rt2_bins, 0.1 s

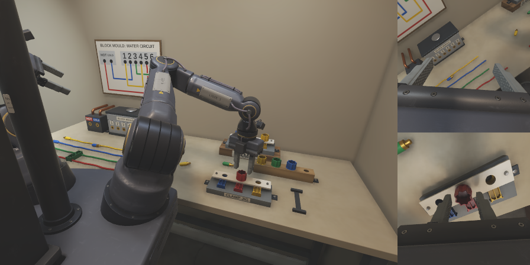R 348 -413 85, 0 0 -100, -49 -87 0, 44. L 313 239 368, 74 -37 -56, -63 -69 -37, 110. Base. Camera -327 -375 491, 91 17 -38, 19 -98 2

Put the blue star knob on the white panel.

0 135 117 137 128 129 165 146 128 128 128 128 128 128 0 128 128 128
